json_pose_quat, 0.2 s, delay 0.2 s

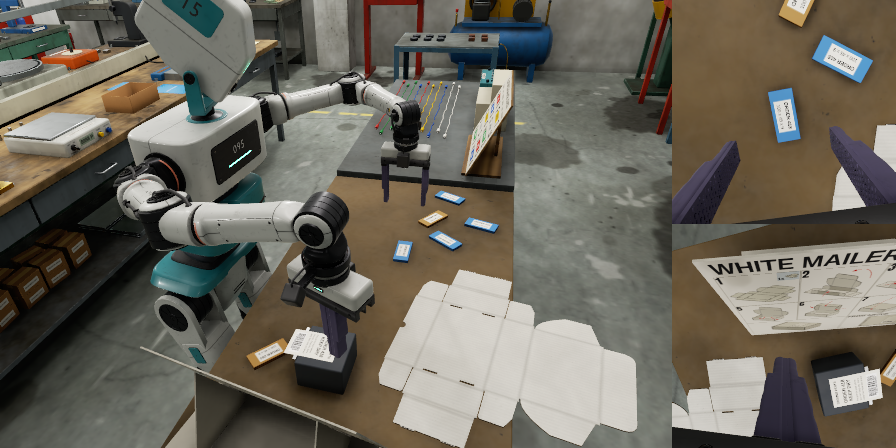R 589 -416 1095, 1 7 -100, -96 26 1, 0. L 501 265 988, 0 1 -100, 100 10 0, 96. Base. Camera 842 -924 1700, -36 76 -54, 92 40 -5
{"right": {"position": [0.589, -0.416, 1.095], "rotation": [0.024, -0.606, 0.794, 0.026], "gripper": 0.000}, "left": {"position": [0.501, 0.265, 0.988], "rotation": [0.004, -0.672, -0.741, -0.005], "gripper": 0.096}, "base": [0.000, 0.000, 0.000]}

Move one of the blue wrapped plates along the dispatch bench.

{"right": {"position": [0.611, -0.403, 1.090], "rotation": [-0.003, -0.688, 0.725, -0.024]}, "left": {"position": [0.503, 0.258, 0.985], "rotation": [0.003, -0.654, -0.757, 0.000]}}
